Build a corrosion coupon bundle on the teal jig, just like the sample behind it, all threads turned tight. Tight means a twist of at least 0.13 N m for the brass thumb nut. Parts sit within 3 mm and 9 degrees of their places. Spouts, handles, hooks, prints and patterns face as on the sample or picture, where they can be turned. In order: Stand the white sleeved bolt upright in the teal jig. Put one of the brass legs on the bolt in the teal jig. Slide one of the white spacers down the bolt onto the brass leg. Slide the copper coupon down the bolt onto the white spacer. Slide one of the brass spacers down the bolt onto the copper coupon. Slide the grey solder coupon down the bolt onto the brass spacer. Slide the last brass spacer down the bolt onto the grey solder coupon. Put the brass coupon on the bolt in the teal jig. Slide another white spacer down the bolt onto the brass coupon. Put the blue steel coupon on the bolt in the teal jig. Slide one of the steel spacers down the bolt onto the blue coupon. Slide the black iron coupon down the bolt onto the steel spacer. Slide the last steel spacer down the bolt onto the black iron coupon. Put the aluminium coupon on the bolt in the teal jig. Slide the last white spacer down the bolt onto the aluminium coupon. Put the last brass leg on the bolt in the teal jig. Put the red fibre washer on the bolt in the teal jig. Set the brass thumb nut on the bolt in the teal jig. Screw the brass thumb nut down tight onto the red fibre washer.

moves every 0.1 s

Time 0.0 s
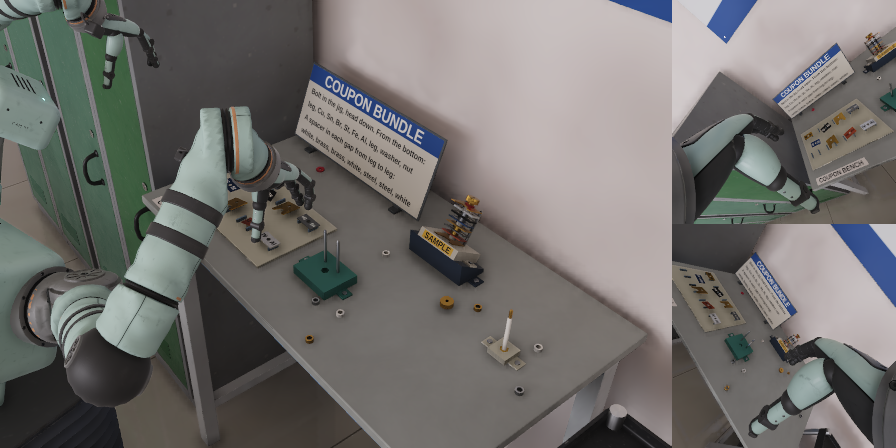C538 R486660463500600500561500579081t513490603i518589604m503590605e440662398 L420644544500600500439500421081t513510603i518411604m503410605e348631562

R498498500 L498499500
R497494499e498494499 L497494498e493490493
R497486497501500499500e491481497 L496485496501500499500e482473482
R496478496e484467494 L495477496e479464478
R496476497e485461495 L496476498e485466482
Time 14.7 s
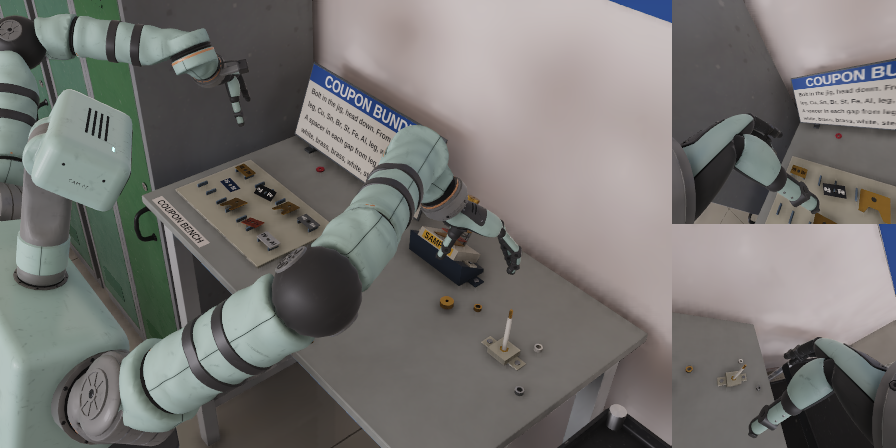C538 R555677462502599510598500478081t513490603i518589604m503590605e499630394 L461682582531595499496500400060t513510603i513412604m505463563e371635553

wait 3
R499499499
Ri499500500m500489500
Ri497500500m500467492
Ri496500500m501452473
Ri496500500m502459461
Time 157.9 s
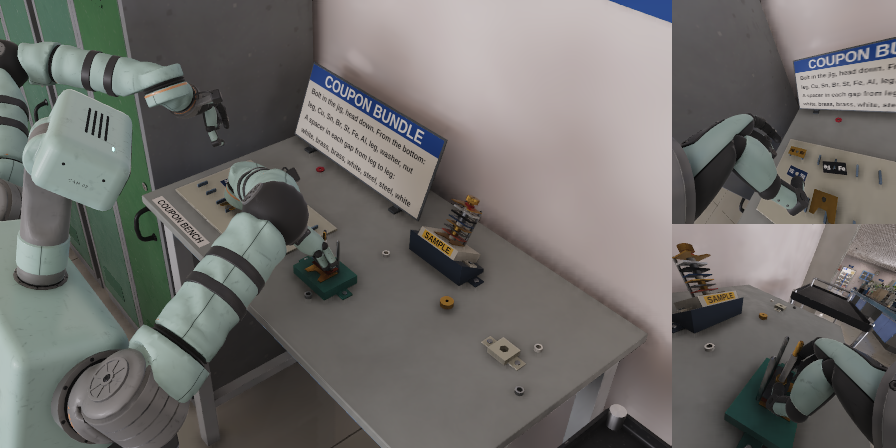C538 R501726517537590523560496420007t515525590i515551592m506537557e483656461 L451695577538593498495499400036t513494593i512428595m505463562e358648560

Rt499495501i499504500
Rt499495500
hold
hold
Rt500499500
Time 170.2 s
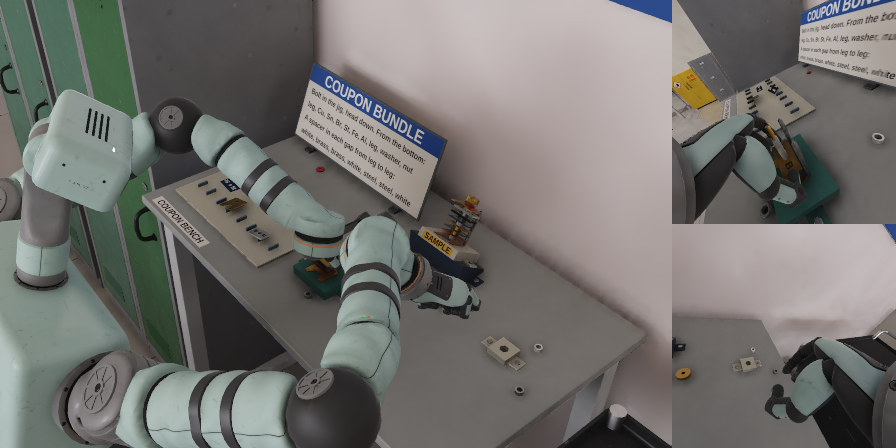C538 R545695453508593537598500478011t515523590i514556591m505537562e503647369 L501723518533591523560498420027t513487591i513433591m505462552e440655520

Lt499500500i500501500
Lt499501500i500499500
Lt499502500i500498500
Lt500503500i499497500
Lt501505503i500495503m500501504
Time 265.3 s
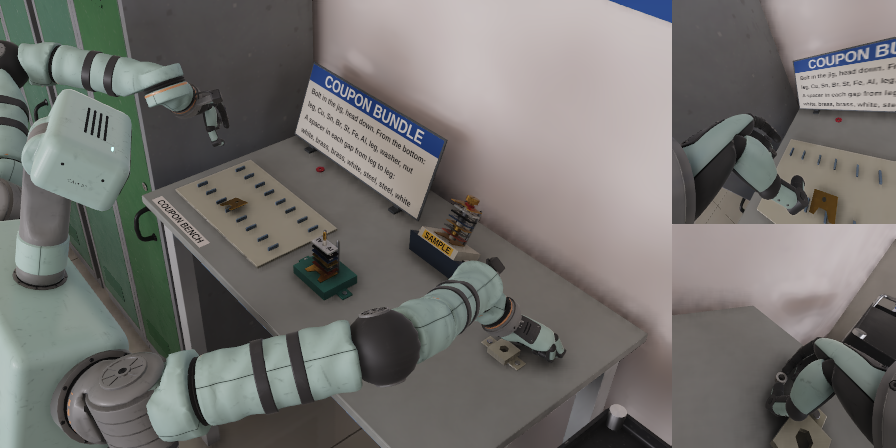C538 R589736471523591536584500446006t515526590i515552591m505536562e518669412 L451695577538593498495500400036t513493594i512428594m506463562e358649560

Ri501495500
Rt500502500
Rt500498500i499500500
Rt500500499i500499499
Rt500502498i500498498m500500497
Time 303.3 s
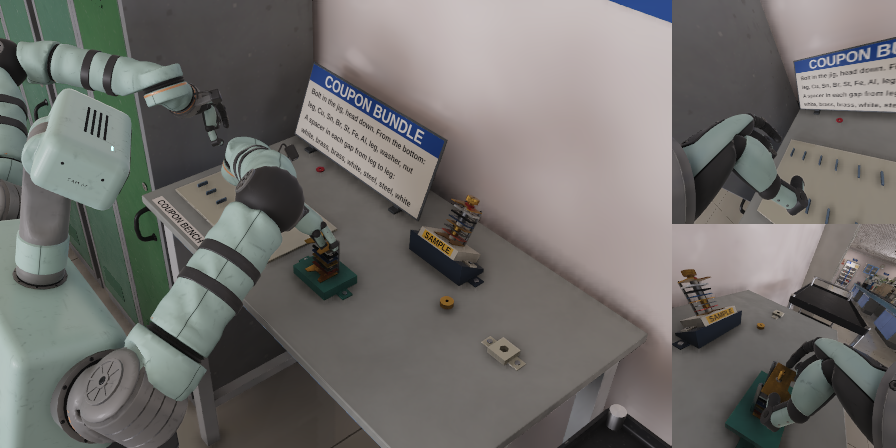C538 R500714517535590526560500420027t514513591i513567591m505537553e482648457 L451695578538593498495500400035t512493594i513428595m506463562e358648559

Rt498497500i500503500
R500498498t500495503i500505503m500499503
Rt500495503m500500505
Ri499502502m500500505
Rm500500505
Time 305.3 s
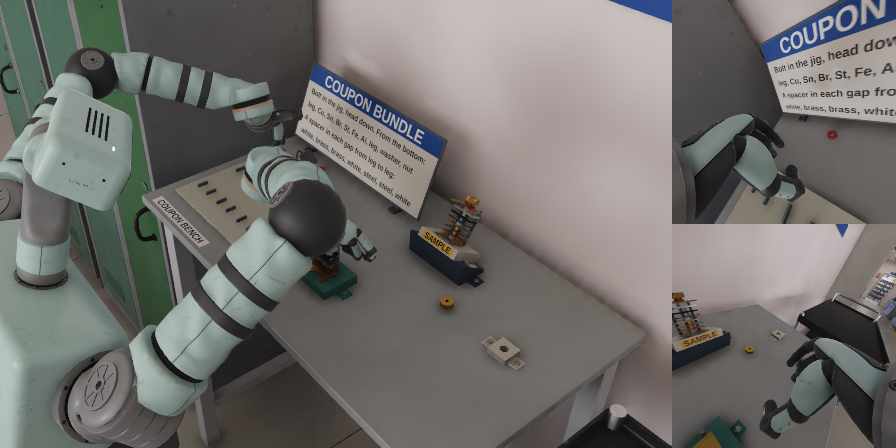C538 R514701493525591533579500438035t513506594i512572594m505537562e496633426 L480717598523597501507499400017t513482591i514441592m505464563e399654560

R531492460499488500500e520503446 L530520520501496504500t500500499i500501500m501500500
R531492459499488501500e517507444 L525517516501497503500t500500501i499497501
R531492459499488501500e512510444 L518512511501498502500m500500501
R530492460499488500500 L512507507
R529492461498489500500 L505502503501499500500
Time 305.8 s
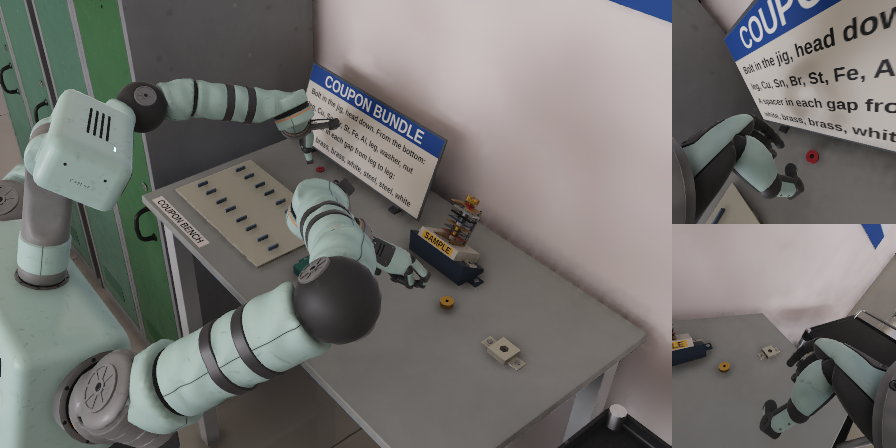C538 R531697472516592536591501459035t513506594i512572594m505537562e504637394 L492726606517598501512499401016t514480591i514441591m505464562e418667554

R529492461498489500500 Li500499500
R526493466499490500500
R522494472499491500500e500521466
R516496479499494500500 L499499500
R510497486500496499500
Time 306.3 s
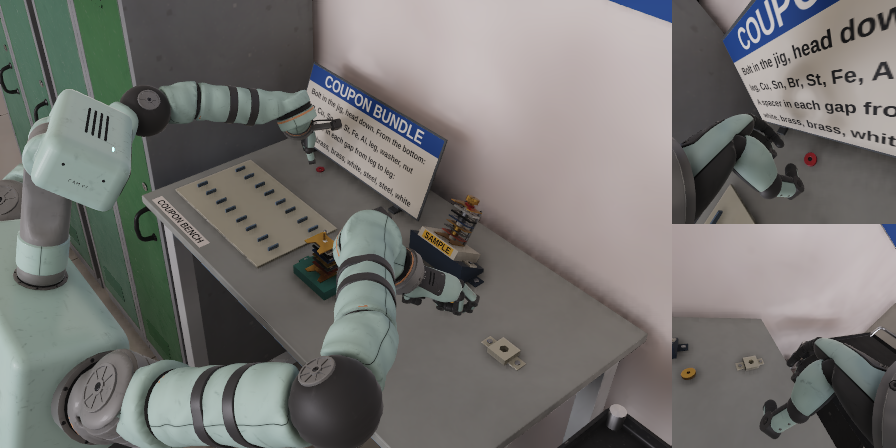C538 R544695455509593536597500476035t513506594i512572594m505537562e503647371 L493726607517598502513500401016t514480591i514440591m505464562e419667554

R504497493500498499500
hold
hold
hold
R499498500
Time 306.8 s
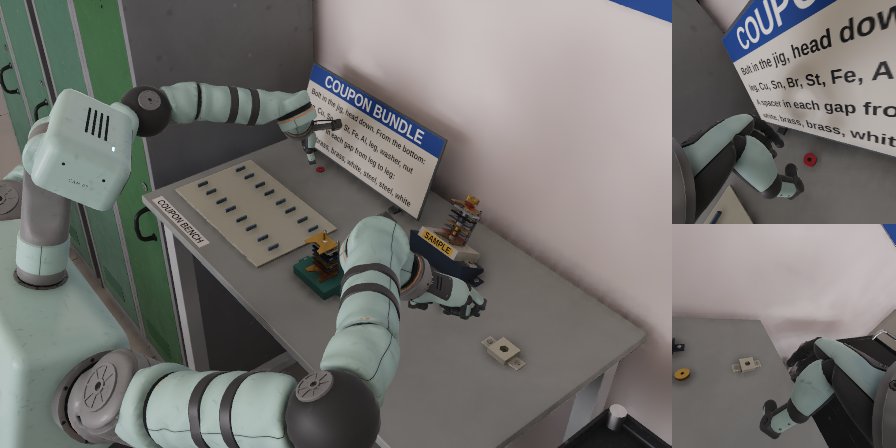C538 R545695453509593537597500478035t513506594i512572594m505537562e503648369 L493726607517598502513500401016t514480591i514440591m505464562e419668554

hold
R498498501 L497498500
hold
hold
hold
L504507500
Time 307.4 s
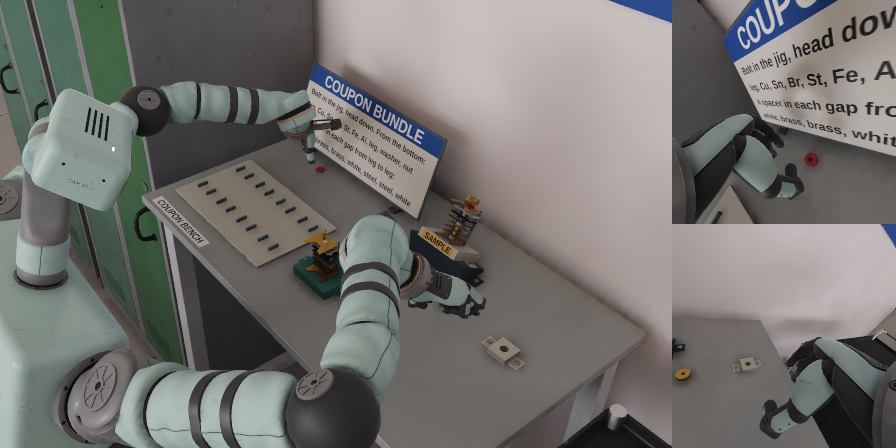C538 R545695453509593537597500478035t513506594i512572594m505537562e503648369 L492726607517598502513500401016t514480591i514440591m505464562e419667554

L510516500
L509519499
R499498500 L506516499
L502512499
L498508499
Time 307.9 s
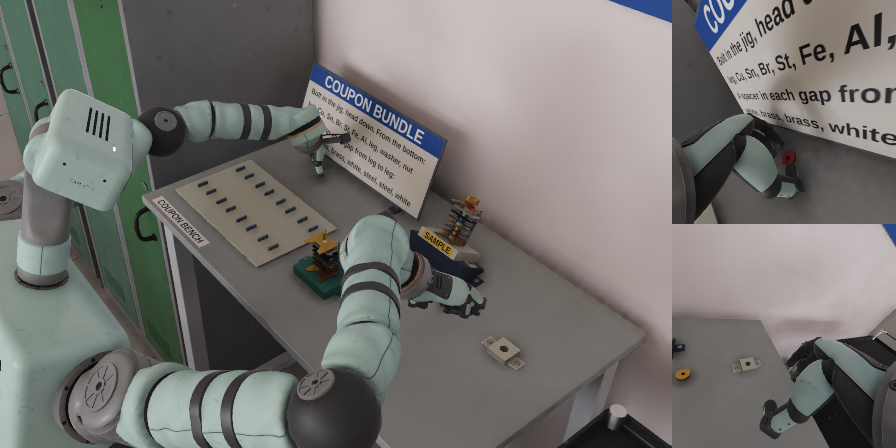C538 R545695454509593537597500478035t513506594i512572594m505537562e503648369 L497735607517599502513500401016t514480591i514440591m505464562e425676550

L497503499
hold
Lt500501500
hold
Lt500498500i500503500
Lt500496501i500504501
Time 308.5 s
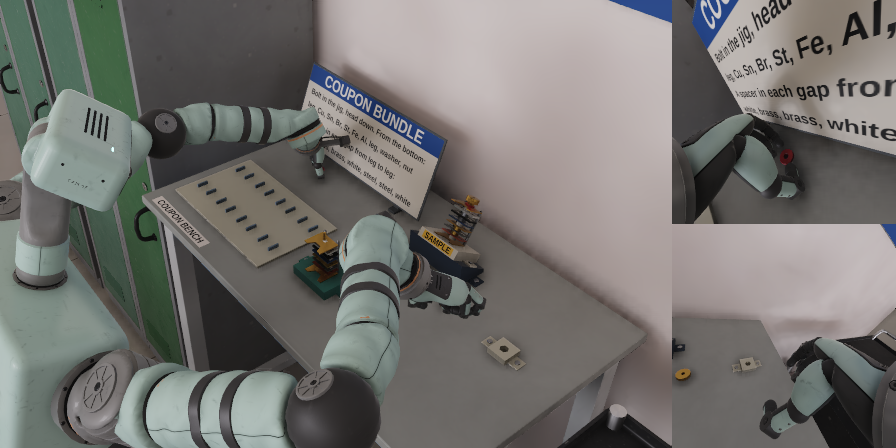C538 R545694453509593537597500478035t513506594i512572594m505537562e503648369 L497736607517598502513500401016t514480590i514441591m505464562e425677550

Li500504501
Lt500496500i500505500
Li500505500
Li500505500
Lt500498500i500505500
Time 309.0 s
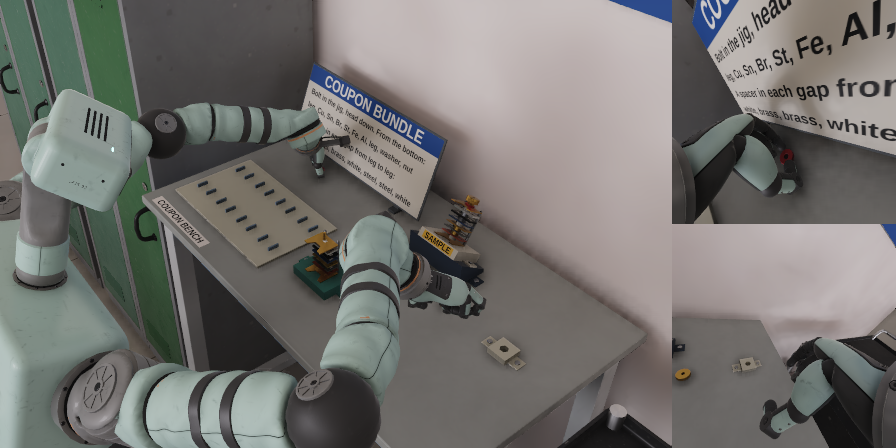C538 R545695453509593537597500478035t513506594i512572594m505537562e503648369 L497736607517598502513500401009t514476590i515447591m505464562e425677550

Li500503500
Lt500499500i500501499
Lt500498499i500502498m500500497
hold
Lt501497499i501504499
Lm500500497
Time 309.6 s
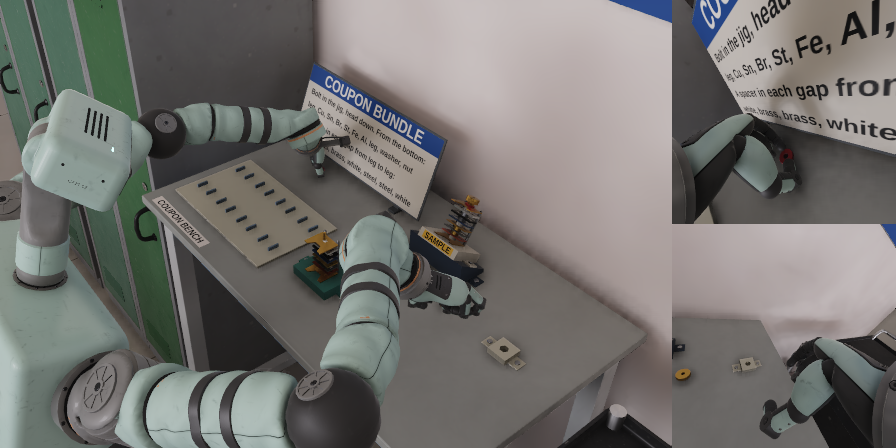C538 R545694453509593537597500478035t513506594i512572594m505537562e503648369 L497736607517598502513500401007t515475590i515448591m505464559e425677550

hold
hold
L498496499m500500497
L498491499
L498485497500499500500t499498500
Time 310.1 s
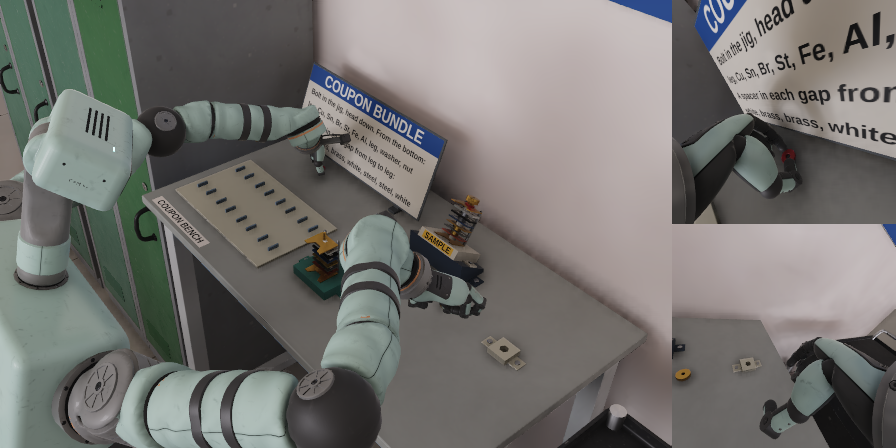C538 R545695454509593537597500478035t513506594i512572594m505537562e503648369 L497734607517598502513500401007t515475590i515449591m505464555e425676550

L497479492500498500500t499499500i500502499m500499500
L497477476500495500500
L498477460500493500500t500499499m500500501
L498478451500492500500m500500501
L498479448499492500500
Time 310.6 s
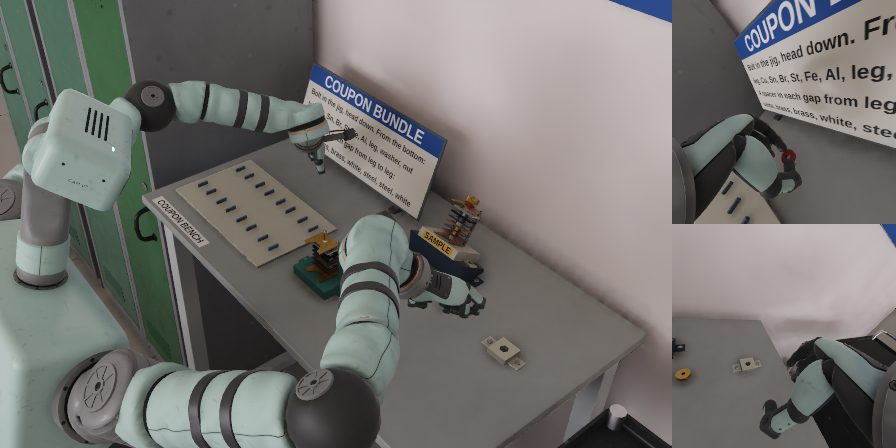C538 R545694453509593537597500478035t513506594i512572594m505537562e503648369 L497723589518598505524500403007t514475590i515449591m505463556e423662549

L498480449499492501500t500497499i500503499
L498480449499492501500i500504499
L499480448499491500500
L499479448499491500500t501496498m500500499
L498480448499492501500i501505498
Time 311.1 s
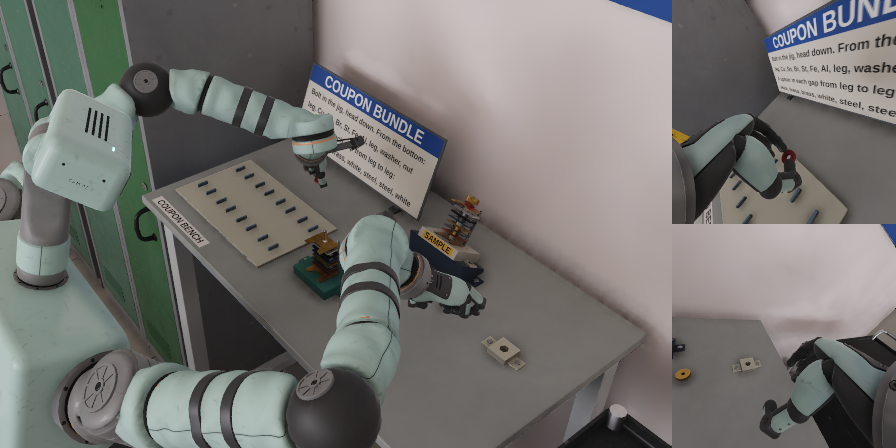C538 R545694453509593537597500478035t513506594i512572594m505537562e503648369 L497712561517598507539500408007t515475591i515449592m505463556e425649540

L498481448500492501500m500500498
L499484447500492501500t500496498
L499487447499492500500
L499491446499491500500
L498495447499491501500
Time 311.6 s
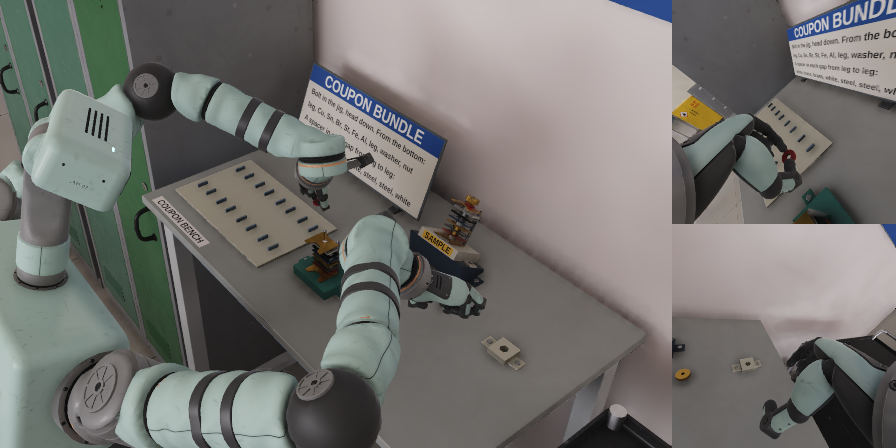C538 R545695453509593537597500478035t513506594i512572594m505537562e503648369 L497706532515598509553500415007t515475590i515449592m505463554e431643525

L498498452499493500500
L498500458500494500500
L499500469500495500500
L499499479499497500500t500497499i501504498
L498499490m500500501
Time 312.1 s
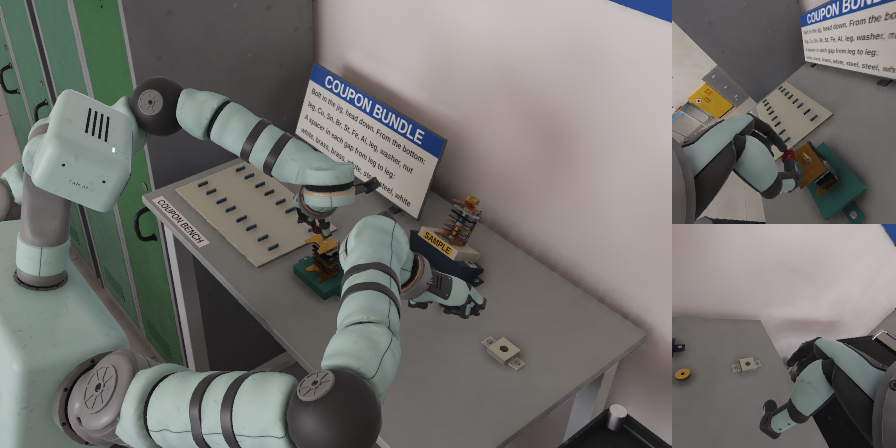C538 R545695453509593537597500478035t513506594i512572594m505537562e503648369 L497706515514598510560500420007t515475591i515449592m505463554e436643513

Lm500500502
L498499500500500500500i500503499
Lm500500502
L499498501
L503500505501500499500
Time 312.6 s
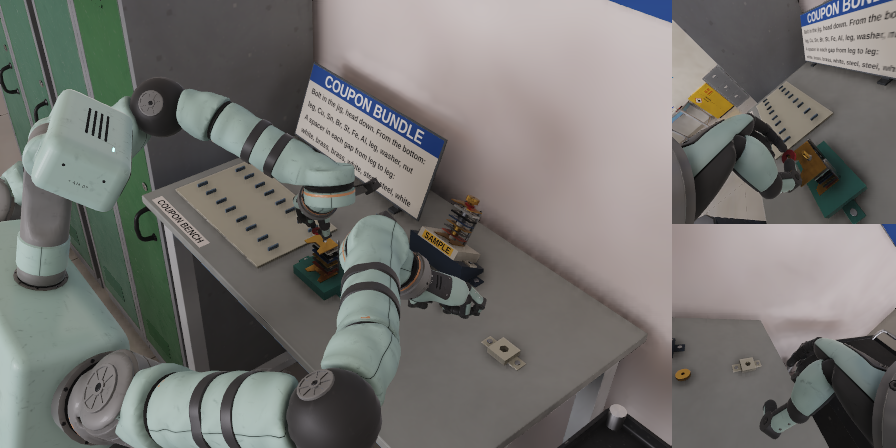C538 R545694453509593537597500478035t513506594i512572594m505537562e503648369 L497706515514598511560500420007t515475591i515449592m505463557e437643513

L507502508502499498500
L506503507
L502504504
L500505502
L499505500
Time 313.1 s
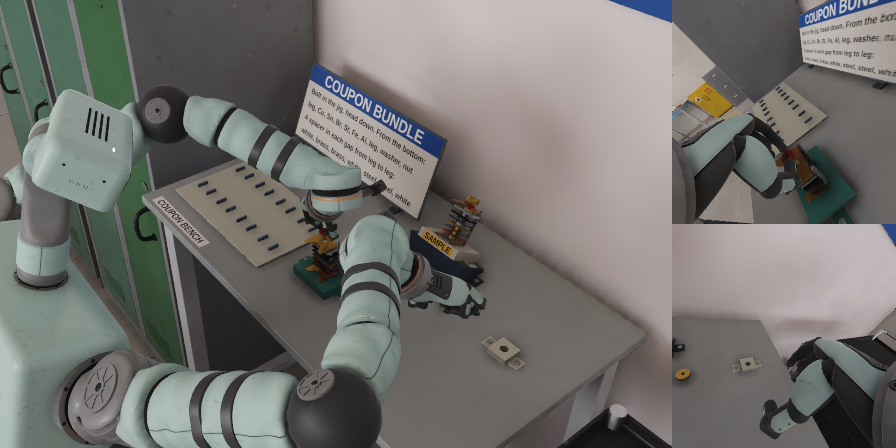C538 R545695453509593537597500478035t513506594i512572594m505537562e503648369 L500709517515598512561500421007t515475591i515449592m505463557e438646512

L498505500
L498506500
L498506500
L498505500
L498502500
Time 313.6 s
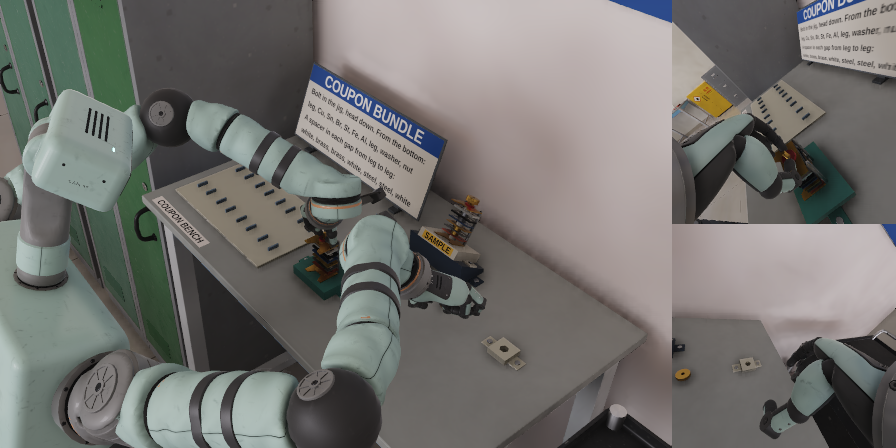C538 R545695453509593537597500478035t513506594i512572594m505537562e503648369 L500712517515598512561500421007t515475591i515449592m505463557e439648513

hold
hold
hold
hold
L498499501
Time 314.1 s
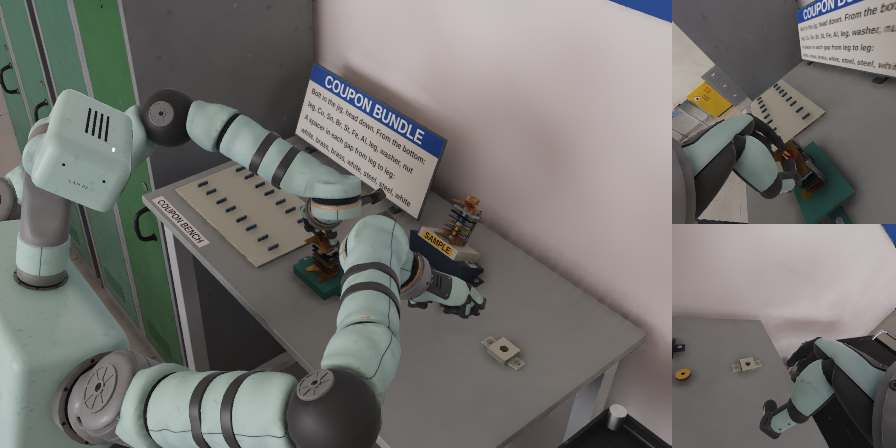C538 R545695453509593537597500478035t513506594i512572594m505537562e503648369 L500712517515598512561500421007t515475591i515449592m505463557e439648513

hold
hold
hold
Lt500499499i500502499
Lt500500499i500501500
Lt500501500i500499500
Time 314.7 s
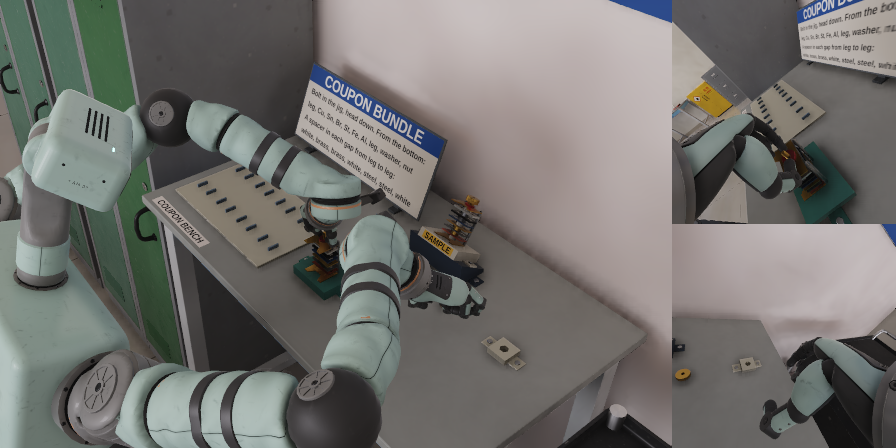C538 R545695453509593537597500478035t513506594i512572594m505537562e503648369 L499713517515598512561500421007t515475590i515449592m505463557e439648513

Lt500502500i500498500
Lt500503501i500497500
Lt499505500i499493499m500500502
Lt499503500m500500504
hold
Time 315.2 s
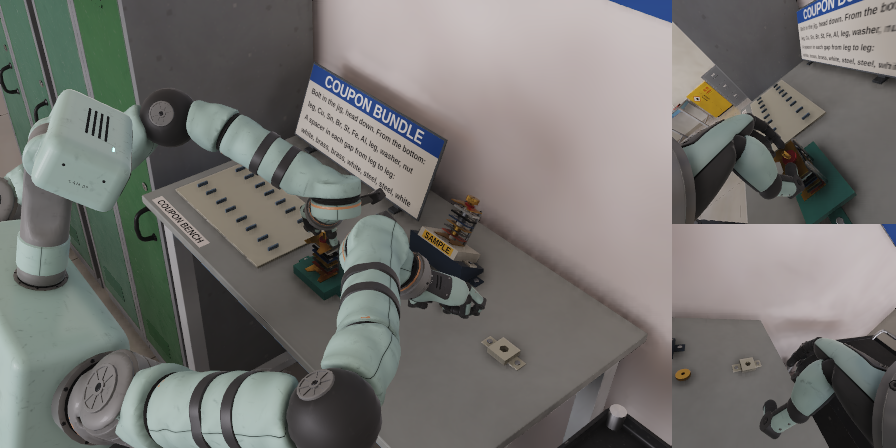C538 R545695453509593537597500478035t513506594i512572594m505537562e503648369 L499713517515598512561500421015t514480590i514442591m505463559e439648513

Li500499500m500500503
Lm500500502
hold
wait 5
Rt500505496i500495497 L498493500
Rt501510496i501495497 L498487501500501500500
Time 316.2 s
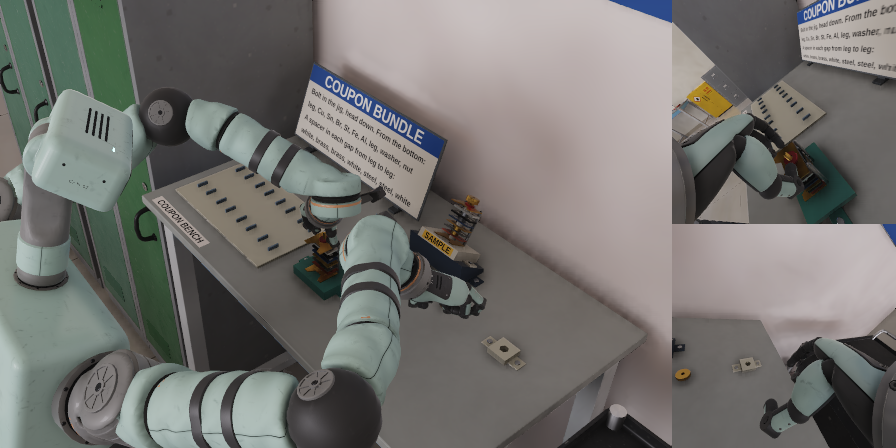C538 R545695453509593537597500478032t513509592i513569593m505537562e503648369 L499711517515598512561500420015t514480591i514442592m505463562e439647513

Rt501508497 L498477501501503499500
R499499501t500504499i500496499 L495470504501506498500
R500504508498499501500t500503500i500495500 L485472516501509498500
R502511518495498501500t500501500i500498500 L474480530502512498500
R504518530492496501500t500509498i501491497m500500498 L468488539502513497500
